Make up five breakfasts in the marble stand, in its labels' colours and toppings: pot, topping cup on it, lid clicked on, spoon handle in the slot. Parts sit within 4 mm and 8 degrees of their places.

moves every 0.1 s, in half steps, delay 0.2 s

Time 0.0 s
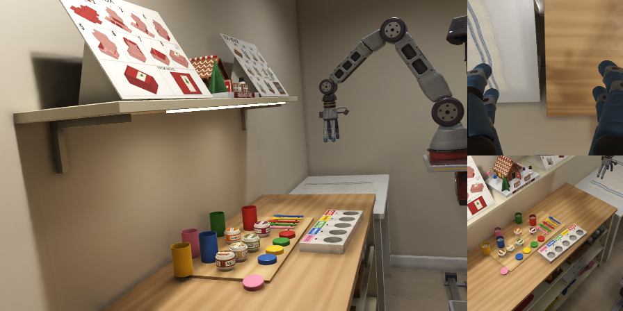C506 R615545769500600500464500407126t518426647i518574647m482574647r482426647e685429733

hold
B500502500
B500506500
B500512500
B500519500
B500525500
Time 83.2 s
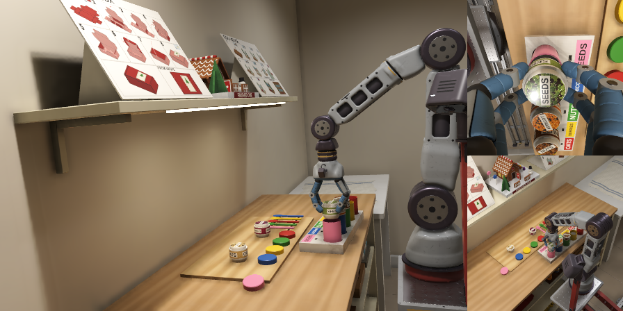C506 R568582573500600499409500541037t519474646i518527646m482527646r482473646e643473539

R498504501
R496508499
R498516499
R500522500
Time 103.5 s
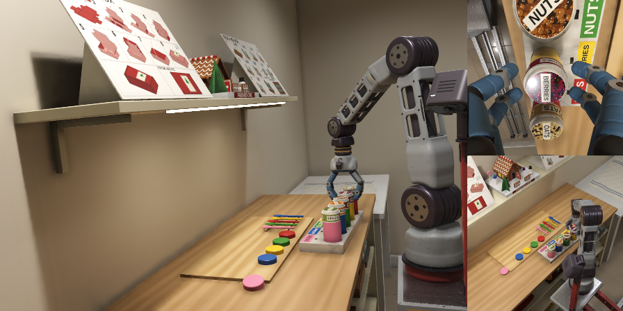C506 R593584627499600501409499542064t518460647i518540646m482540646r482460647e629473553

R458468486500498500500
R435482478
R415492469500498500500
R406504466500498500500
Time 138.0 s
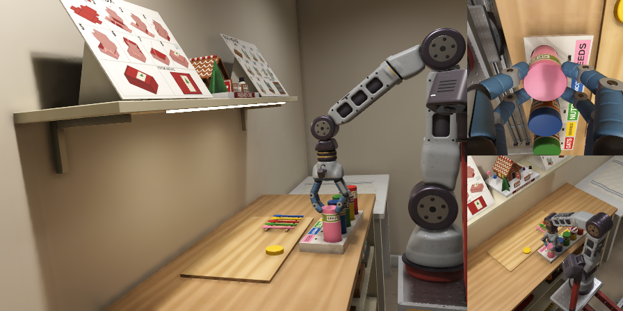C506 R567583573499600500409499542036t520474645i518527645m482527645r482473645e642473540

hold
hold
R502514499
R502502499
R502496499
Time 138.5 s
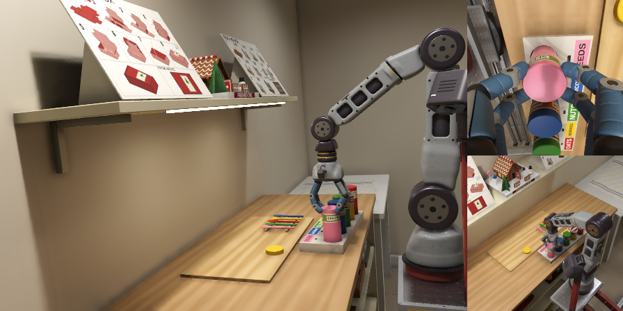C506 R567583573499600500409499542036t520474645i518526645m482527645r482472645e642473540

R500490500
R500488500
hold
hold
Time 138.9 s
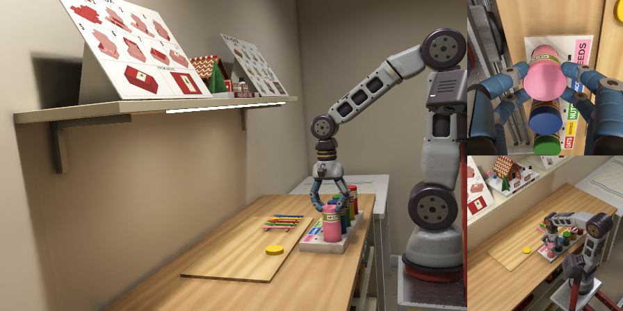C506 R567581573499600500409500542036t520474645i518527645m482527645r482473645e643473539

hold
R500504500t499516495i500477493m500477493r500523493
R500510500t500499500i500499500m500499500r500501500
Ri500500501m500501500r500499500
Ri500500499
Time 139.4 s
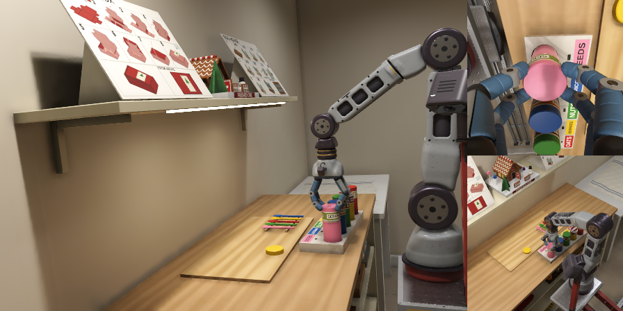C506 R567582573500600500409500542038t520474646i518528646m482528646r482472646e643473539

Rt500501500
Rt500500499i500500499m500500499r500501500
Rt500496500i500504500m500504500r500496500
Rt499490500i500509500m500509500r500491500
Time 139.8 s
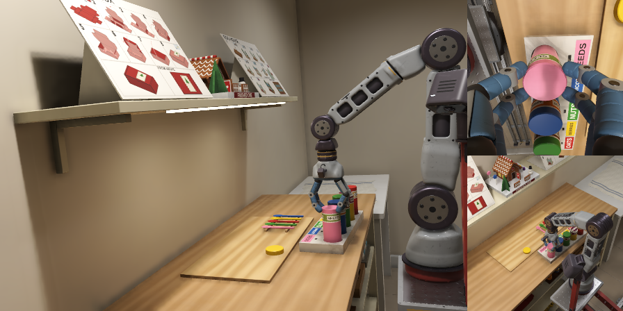C506 R567582573499600500409500542041t520472646i518529645m482530646r482470646e643473539

Rt498486501i500514501m500513501r500486501
Rt499491501i500509501m500508501r500491501
Rr500497500
R498494501r500501500
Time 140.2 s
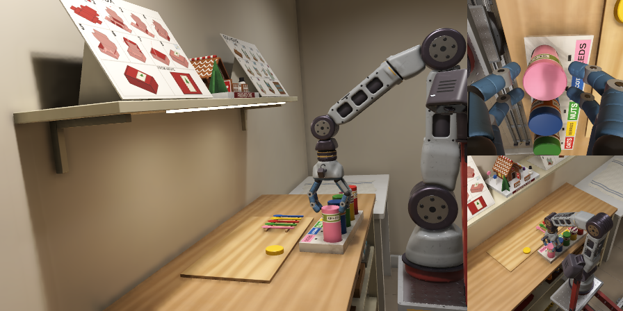C506 R567582573499600500409500542065t519459646i518541646m482541647r482459647e643473539

R498480499t500501500i500499500m500499500
R491470499
R485466500
R470472499500498500500
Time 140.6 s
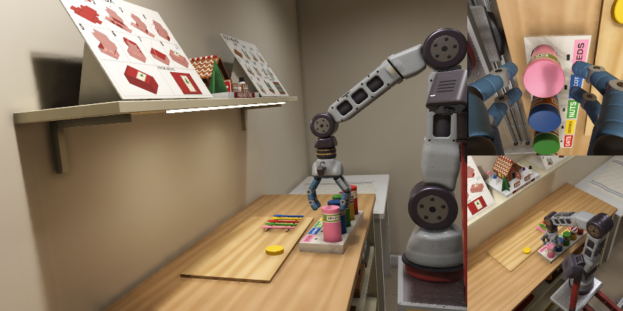C506 R566578573499600500409499542065t519459647i518541647m482541647r482459647e644473539

R451480496
R429492494500496500500
R417504494
R413522495500496500500
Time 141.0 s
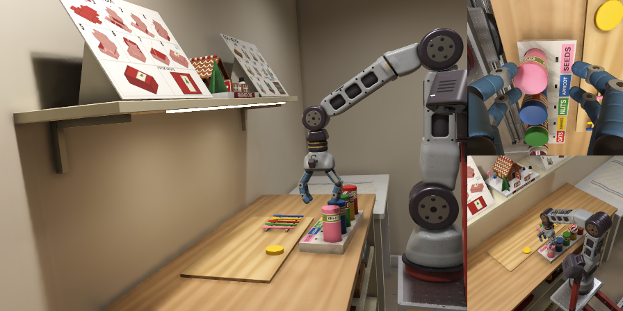C506 R554574572499600500408499540065t519459647i518540647m482541647r482460647e638472542

R419542495
R425558494
R427566493499498502500
R427572495499496502500
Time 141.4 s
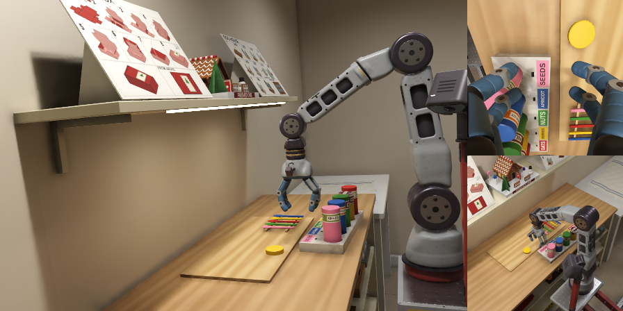C506 R539582571500600500408500539065t519459647i518540647m482540647r482460647e619474548

R428572497500496500500
R436568496
R453556496501498502500
R472536498
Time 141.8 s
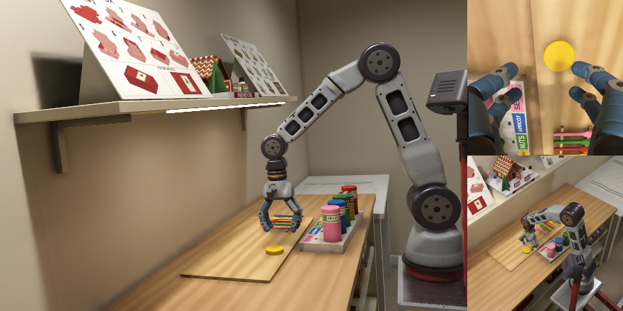C506 R524597570501600500407501537065t519460647i518540647m482540647r482460647e599479552

R489516499
hold
hold
hold
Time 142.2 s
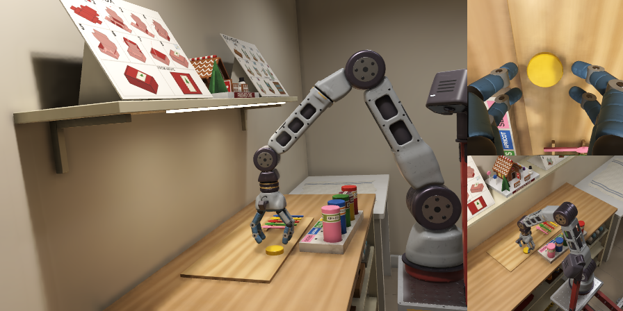C506 R521601569499600500407499536065t519460647i518540647m482540647r482460647e594481553

R500512500t500503500i500496500m500497500r500504500
R500526500t500505500i500495500m500495500r500505500
R500532500i500495500r500505500
R500528500t500505500i500495500m500495500r500505500
R500524500t500505500i500495500m500495500r500505500
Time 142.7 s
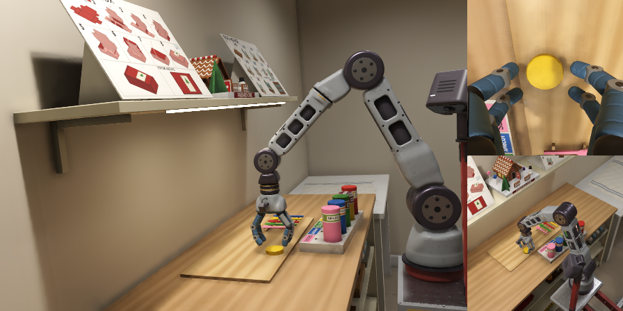C506 R521605569499600500407499536058t519463647i518537647m482538647r482463647e591482553

R500518500t500505500i500495500m500495500r500505500
R500510500t500505500i500495500m500495500r500505500
Rt500505500i500495500m500495500r500505500
Rt500505500i500495500m500494500r500505500
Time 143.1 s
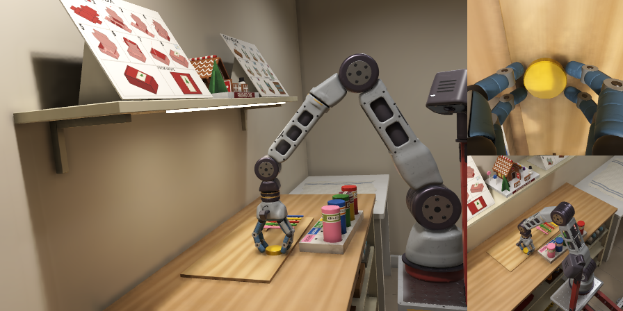C506 R521609569499600500407499536047t519468647i518532647m482532647r482468647e589483554

Rt500501500i500499500m500494500r500505500
Rt500512496i500483495m500483495r500517495
Rt500523491i500467487m500467487r500533487
R500496500t499526490i500464485m500465484r500535485
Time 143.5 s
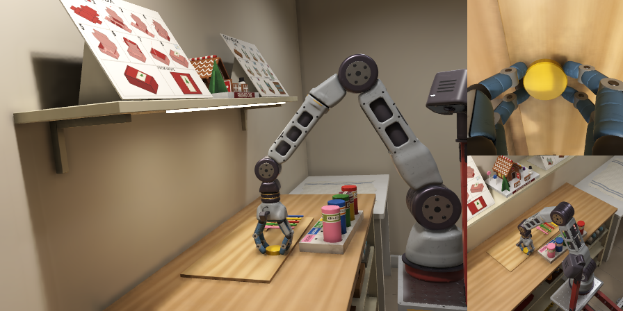C506 R521610569499600500407499536041t519472647i518529647m482529647r482472647e589483554

R503480503t499523491i500466486m500466486r500533486
R511464507t499521493i500469488m500469488r500531488
R525452522
R542450535
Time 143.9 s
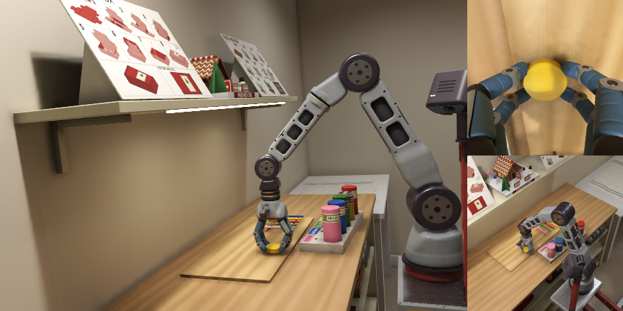C506 R522606570499600500407499536037t519474646i518527646m482527646r482473646e592481553

R558448547
R568448552499502498500
R574448557
R574450559502502499500t499525491i500465485m500465485r500535485
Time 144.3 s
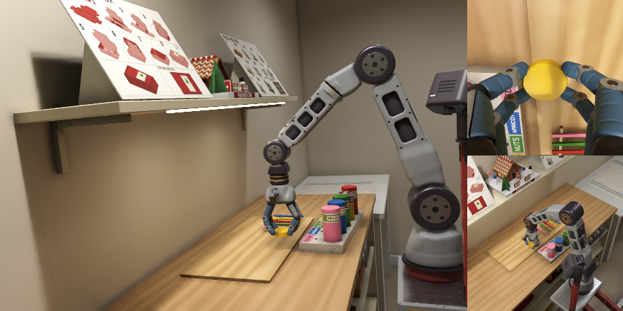C506 R533595579499600500407499537037t519473646i518527646m482527646r482473646e606477554

R573448559502502499500t499527489i500461482m500461482r500539482
R574448557t499530487i500458479m500458479r500542479
R572450558
R573450559500502500500
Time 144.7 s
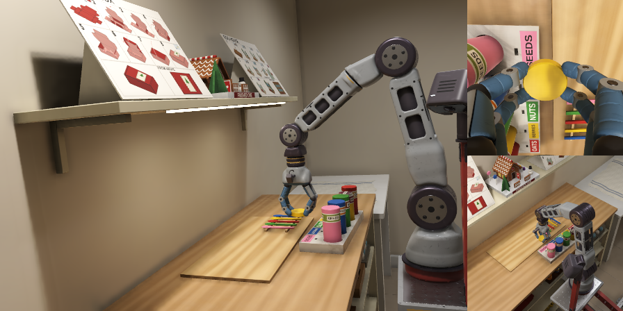C506 R549584592499600500408499538037t520474646i518527646m482527646r482473646e620474551

R573456559
R574464559502502499500
R578478562501502498500
R581488565
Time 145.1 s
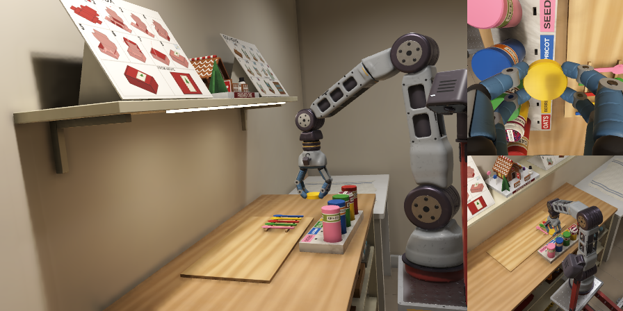C506 R566574606498600500408498539037t520474646i518527646m482527646r482474646e629473547

R581498565501502498500
R581500565502502499500
R578508562
R569514556500502500500
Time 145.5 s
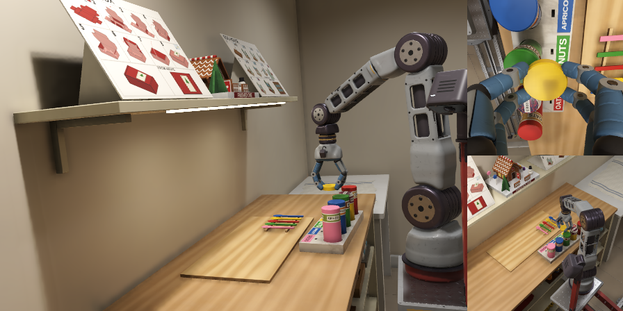C506 R581573618499600500409499540037t520474646i518527646m482527646r482474646e631472547

R550522541
R530524524501502498500
R514516510
hold
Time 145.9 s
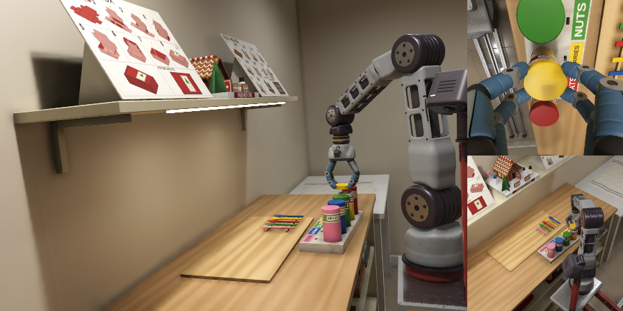C506 R592577627499600500409499542037t520474646i518527646m482527646r482474646e630473551

hold
hold
R498504499
R498510499
R499518498
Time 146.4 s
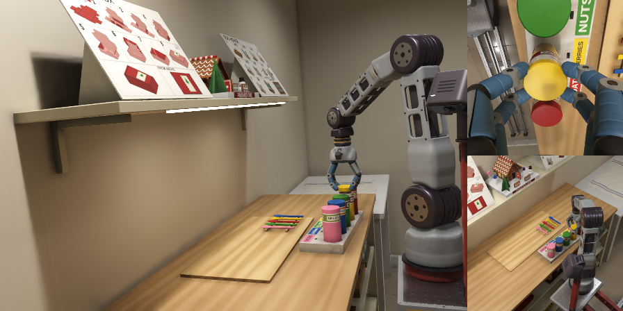C506 R593578628499600500409499542037t520474646i518527646m482527646r482474646e630473551

R500524500
R500526500
R500526500
R500524500
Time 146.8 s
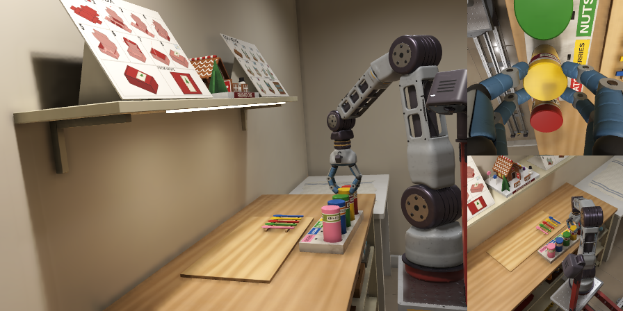C506 R593582627499600500409499542037t520474646i518527646m482527646r482474646e629473553

R500528500
hold
hold
R499514498
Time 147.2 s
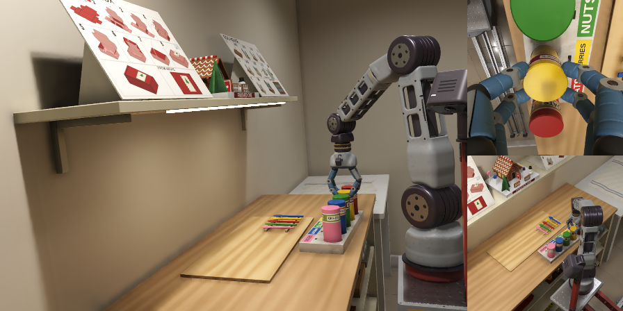C506 R593583627499600501409499542036t520474645i518527645m482527645r482474645e629473553

R500502500
R500494500
R500488500
R500488500
hold
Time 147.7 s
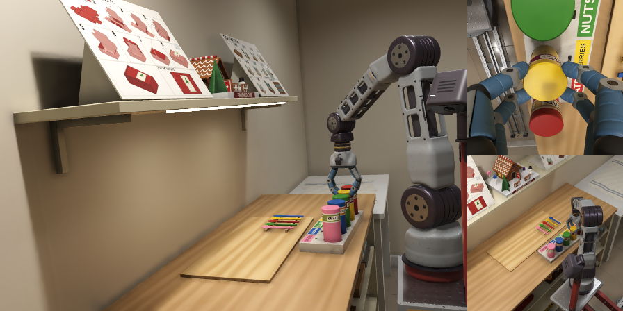C506 R593582627499600500409499542036t520474645i518527645m482527646r482474646e629473553

hold
hold
R500506500t499516495i500477492m500477492r500523492
R500510500t500501500i500499500m500499500r500501500
R500508500t500499500i500500501m500501500r500500501
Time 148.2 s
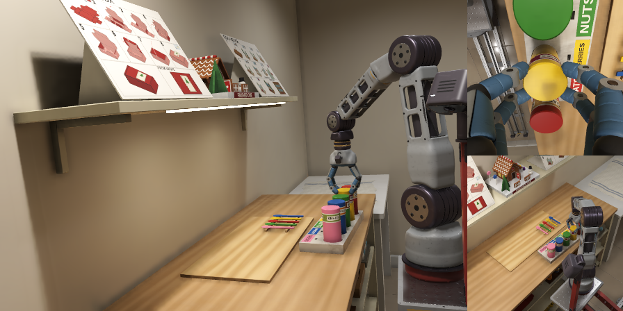C506 R593581627499600501409499542036t520474645i518527645m482527646r482474646e629473553

Ri500499500r500499500
Rt500500499i500499500
Rt500500499i500500499m500499500
Rt500496500i500504500m500504500r500496500
Rt499490501i500509500m500509500r500491500
Rt498486501i500513500m500514500r500486500
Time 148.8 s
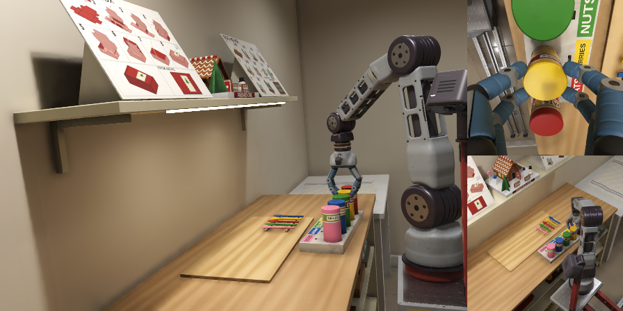C506 R593582627499600501409499542042t520471645i518530646m482529646r482471646e629473553

Rt499491500i500509500m500509500r500491500
Rt499497500i500504500m500504500
R500496500
R500488500
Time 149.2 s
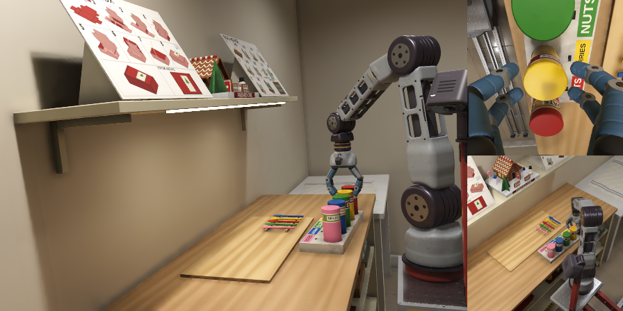C506 R593582627499600500409499542066t519459646i518541646m482541646r482459646e629473553

R500474500
R500462500
R500456500
R500460500
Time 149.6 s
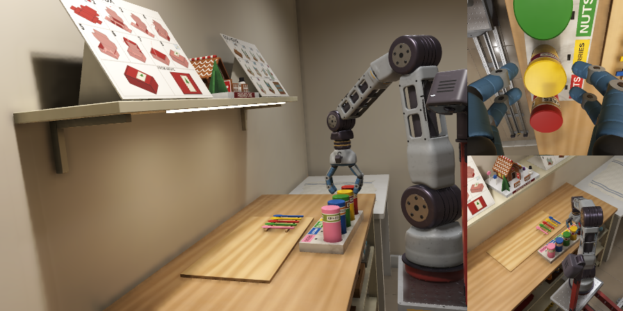C506 R593578627499600501409499542065t518460646i518541646m482541646r482459646e630473551

R500470500
hold
hold
hold
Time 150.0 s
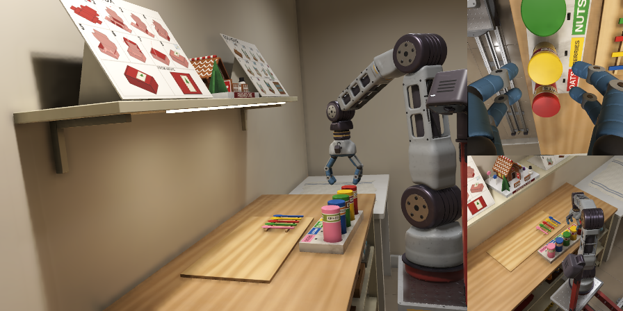C506 R593571627499600501409499542065t518460646i518541646m482541646r482459646e631473548

hold
R486504508501510496500t500502500i500498500m500498500r500502500
R470506519503522491500t500505500i500495500m500495500r500505500
R456510532504534486500t500509500i500491500m500491500r500509500
